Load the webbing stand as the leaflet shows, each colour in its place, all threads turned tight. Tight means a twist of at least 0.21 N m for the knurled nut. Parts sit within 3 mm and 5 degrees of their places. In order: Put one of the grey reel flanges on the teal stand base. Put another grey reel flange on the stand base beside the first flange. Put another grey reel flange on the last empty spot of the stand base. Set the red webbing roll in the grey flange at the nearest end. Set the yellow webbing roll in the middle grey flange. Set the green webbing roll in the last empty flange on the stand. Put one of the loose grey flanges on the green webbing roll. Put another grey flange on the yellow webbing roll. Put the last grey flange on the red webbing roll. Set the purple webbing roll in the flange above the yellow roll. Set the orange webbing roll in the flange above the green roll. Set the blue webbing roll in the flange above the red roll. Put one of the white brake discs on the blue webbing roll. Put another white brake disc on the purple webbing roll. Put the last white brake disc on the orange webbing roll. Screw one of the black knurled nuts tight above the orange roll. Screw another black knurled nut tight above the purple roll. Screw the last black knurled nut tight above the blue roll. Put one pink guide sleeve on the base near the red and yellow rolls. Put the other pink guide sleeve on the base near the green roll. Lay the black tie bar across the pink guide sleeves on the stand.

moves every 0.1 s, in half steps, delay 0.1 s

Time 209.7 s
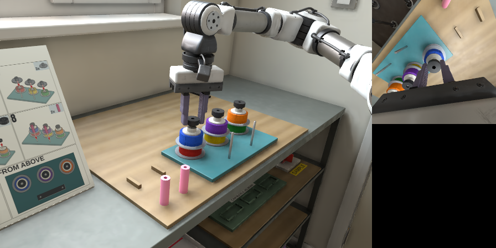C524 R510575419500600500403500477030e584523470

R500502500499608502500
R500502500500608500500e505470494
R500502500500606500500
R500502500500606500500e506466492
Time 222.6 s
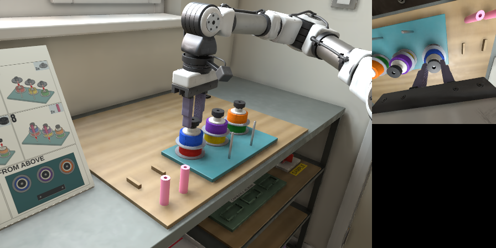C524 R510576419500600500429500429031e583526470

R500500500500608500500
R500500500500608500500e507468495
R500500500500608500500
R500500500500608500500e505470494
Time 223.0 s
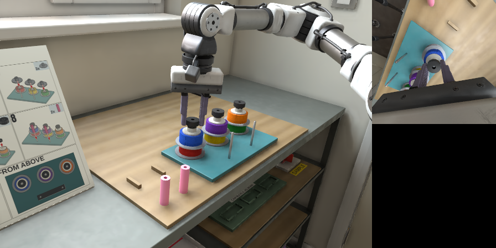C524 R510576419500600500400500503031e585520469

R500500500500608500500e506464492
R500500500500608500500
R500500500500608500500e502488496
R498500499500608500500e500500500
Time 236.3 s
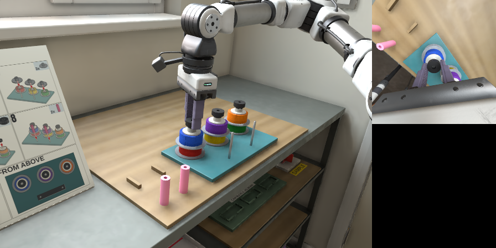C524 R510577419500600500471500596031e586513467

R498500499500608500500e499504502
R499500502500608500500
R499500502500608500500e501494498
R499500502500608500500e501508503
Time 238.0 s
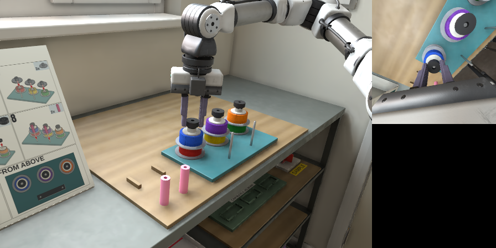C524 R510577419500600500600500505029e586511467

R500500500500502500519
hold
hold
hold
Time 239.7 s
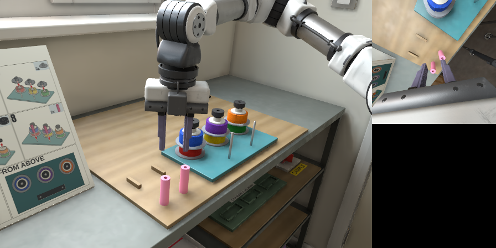C524 R499575381500600500600500503034e554510453

R491530470
R497520489
R499508497
hold
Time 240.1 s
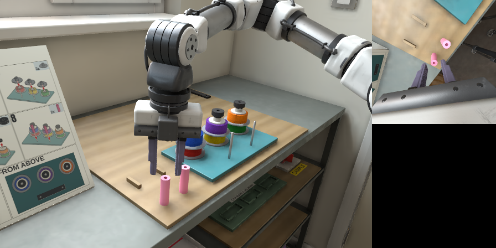C524 R496581373500600500600500503034e546511447

hold
hold
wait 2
R502510501
R502520501
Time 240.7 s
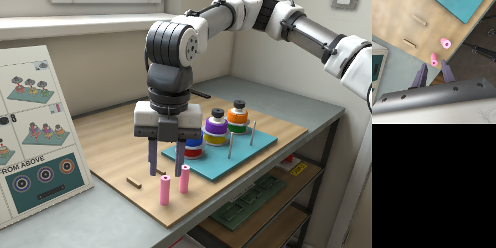C524 R497581373500600500600500503034e546511447

R500532500
R498540499500500500466
R500530500
R500512500
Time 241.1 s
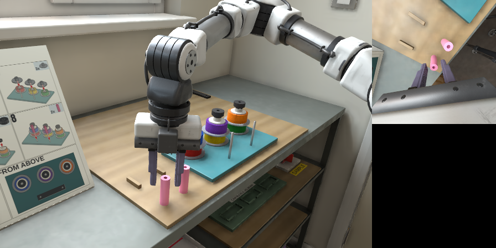C524 R497587373500600500600500503034e545515448

hold
hold
hold
hold
R500478500
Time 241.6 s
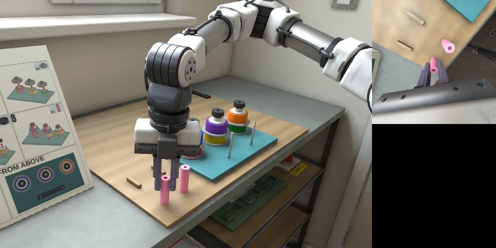C524 R497589373500600500600500503017e545516448

R503452504e513470500
R515430519
R531420536
R549428553e567488544
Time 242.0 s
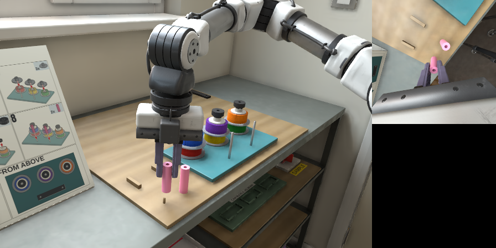C524 R498580375500600500600500503017e549511449

R560442566e577512556
R567456576
R571466580
R573476581
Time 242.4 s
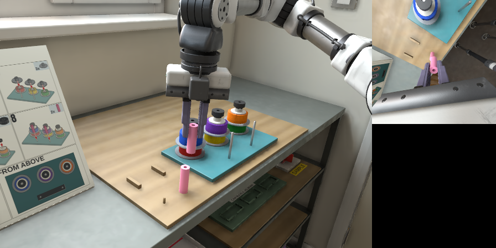C524 R510566388499600500600501503017e566510460

R573484581
R573496581e620510529
R567506576e619508519
R548516555e584516512
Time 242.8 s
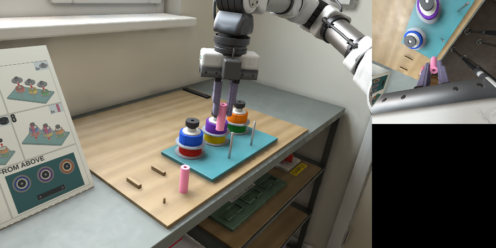C524 R526563406499600500600501503017e591513469

R527524530e545520508
R511520513
R503510504
hold
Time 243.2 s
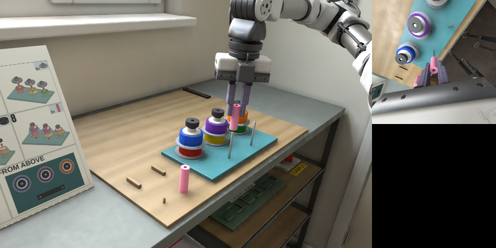C524 R533566414500600500600500503017e603516471

hold
hold
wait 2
R500504500
R500510500
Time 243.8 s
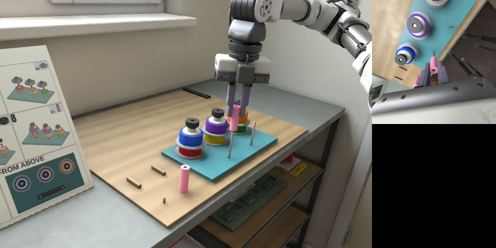C524 R533567414500600500600500503017e603516471

R500514500
R500516500
hold
hold
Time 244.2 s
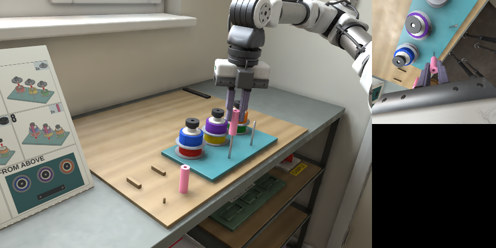C524 R533570414500600500600500503017e603518471

R500500500
hold
R500502500
R500508500
R500518500
R500528500
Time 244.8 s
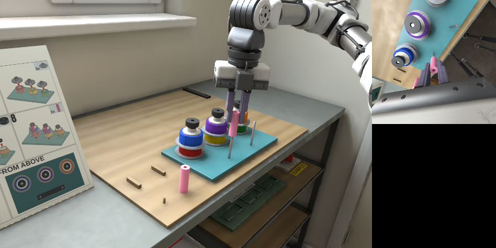C524 R533571414500600500600500503017e603518471

R500536500
R500538500
R501538498
R501538498
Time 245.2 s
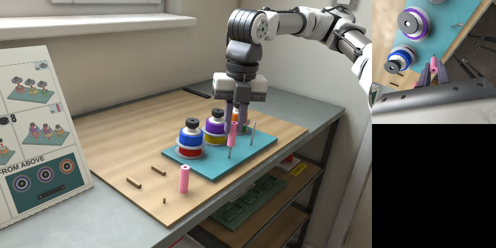C524 R533578414500600500600500503017e603522472

R500536500
R500526500
R500512500500500500517
R500504500
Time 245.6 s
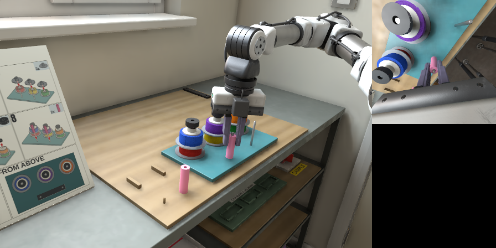C524 R533585414500600500600500503017e602525473

R500504500
hold
hold
hold
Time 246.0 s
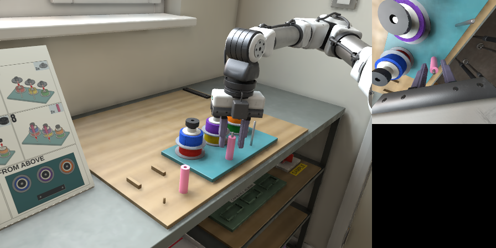C524 R533586414500600500600500503034e602526473

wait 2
R500476500e504480497
R497450496
R484430483
R468422465
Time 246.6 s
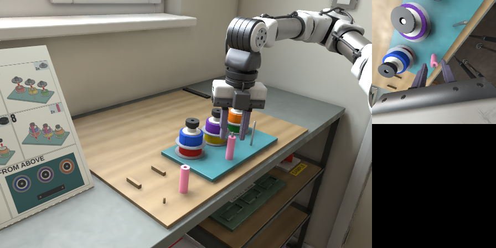C524 R533579413500600500600500503034e602522472

R452440445
R436468428
R429496420e384470464
R429518420
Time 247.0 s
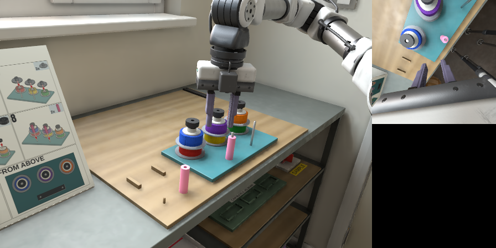C524 R521568400500600500600500503034e585514468

R433536424
R440548434
R460550456499502502500
R481542476
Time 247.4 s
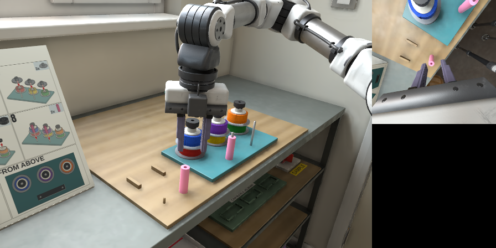C524 R507576385501600500600499503034e562513459

R495526493
R498512499
hold
hold
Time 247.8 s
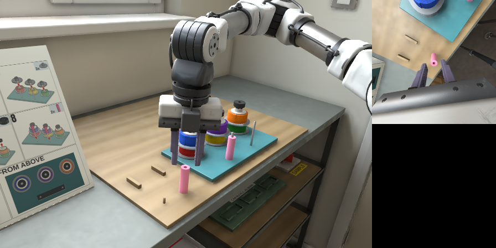C524 R506581383500600500600500502034e557516457

hold
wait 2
R500508500
R500520500e498500499
R500534500e496506500
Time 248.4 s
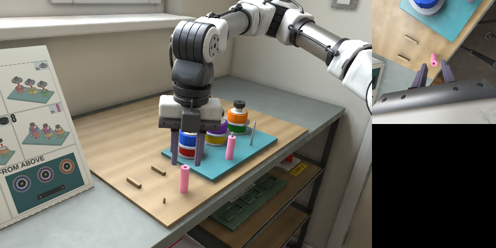C524 R506582383500600500600500502034e557516457

R500538500502500501466
R500528500
R500512500500500500500
hold
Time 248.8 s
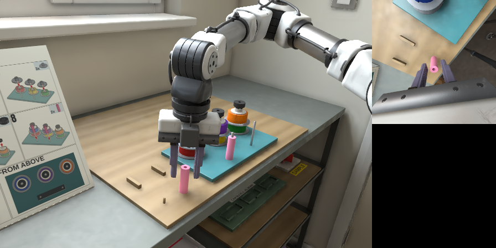C524 R506589383500600501600500503034e556518457

hold
hold
hold
hold
R500480500
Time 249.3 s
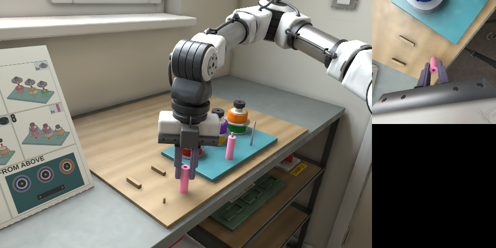C524 R506589383500600500600500503017e556519457

R504456505
R519440524
R539434543
R553442559
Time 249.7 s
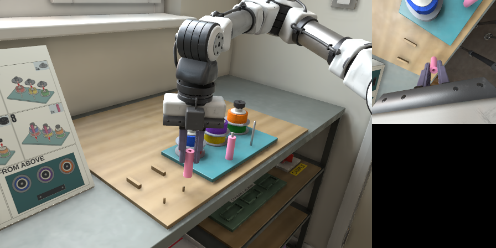C524 R509579387499600500600501503017e560515459

R561452568e600484537
R566462573e612492536
R568468576e612502527
R568474576e616514525
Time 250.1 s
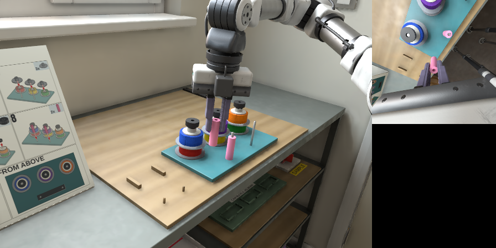C524 R522569402499600500600501503017e581512467

R568478576e618516517
R570482577
R570486577
R568492576
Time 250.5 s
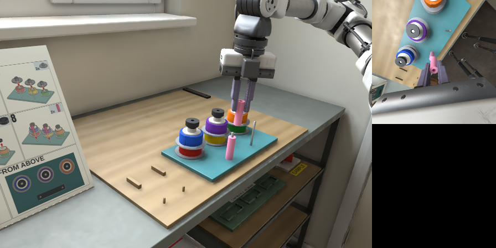C524 R538564419499600500600501503017e608516471

R562500571
R545512553e577510482
R525520529e553482480
R511516513e525480486
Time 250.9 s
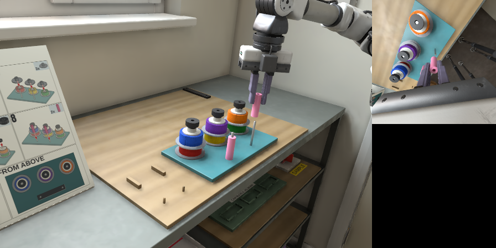C524 R550565432500600500600500502017e630522468

R503508504e506496497
Re500500500
hold
R500500500
